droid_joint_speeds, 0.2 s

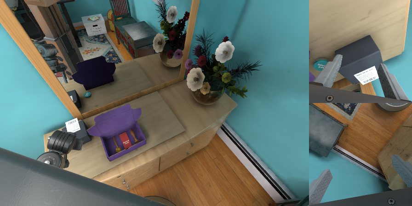R joints -14 126 6 119 -64 25 131, 376 -509 1230, 0 0 -100, 0 100 0, 110. L joints -27 20 11 121 5 -81 7, 298 493 872, 25 40 -88, -22 91 35, 66. Torso joints 894. Base. Head 16 52. Camera 121 21 1583, 59 17 -79, 28 -96 0

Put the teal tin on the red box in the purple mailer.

[-0.01, -0.01, -0.01, -0.02, 0.00, 0.00, -0.02, 0.00, 0.36, 0.01, 0.47, -0.33, -0.70, 0.10, -0.81, 0.40, 0.000, 0.000, 0.000, 0.00, 0.00, 0.00]
